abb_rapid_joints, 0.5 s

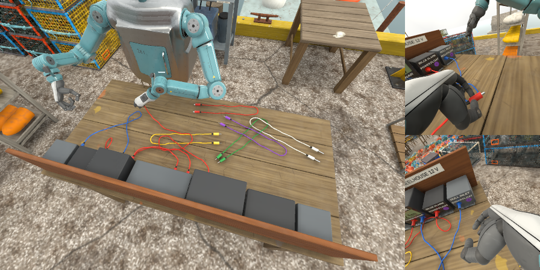R joints 16 44 6 113 68 -87 73, 456 -285 982, -1 83 -56, 74 -37 -56, 15, tips 17 26 107, 17 68 108, 6 43 75. L joints 32 30 -63 126 37 -63 43, 299 -31 876, -30 -34 -89, -77 64 1, 1, tips 18 -34 106, 19 -57 108, 7 -44 63. Torso joints 328. Base. Camera 864 506 1672, -49 -16 -86, -27 96 -3
T_ROB_R: MoveAbsJ [15.6,43.5,6.3,113.5,68.3,-86.5,73.4], vmax, fine, tool0;
T_ROB_R: g_MoveTo 14.5;
T_ROB_R: Set_thumb [17.2,26.0,106.6];
T_ROB_R: Set_index [17.4,67.8,107.7];
T_ROB_R: Set_middle [6.2,43.3,74.6];
T_ROB_L: MoveAbsJ [32.3,30.1,-62.9,125.5,36.6,-62.8,42.8], vmax, fine, tool0;
T_ROB_L: g_MoveTo 1.2;
T_ROB_L: Set_thumb [17.5,-34.4,106.1];
T_ROB_L: Set_index [19.4,-56.9,108.2];
T_ROB_L: Set_middle [6.5,-44.4,63.2];
Set_torso [327.7];
Set_base [0.0,0.0,0.0];

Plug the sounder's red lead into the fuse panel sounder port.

T_ROB_R: g_MoveTo 14.3;
T_ROB_R: Set_thumb [17.2,26.2,106.5];
T_ROB_R: Set_index [17.4,67.6,107.6];
T_ROB_R: Set_middle [6.3,43.3,74.7];
T_ROB_L: MoveAbsJ [31.1,26.3,-53.9,130.5,23.8,-85.6,68.5], vmax, fine, tool0;
T_ROB_L: g_MoveTo 0.0;
T_ROB_L: Set_thumb [19.6,-48.4,98.1];
T_ROB_L: Set_index [21.4,-42.9,99.2];
T_ROB_L: Set_middle [6.5,-45.4,62.2];
Set_base [0.2,0.0,0.0];
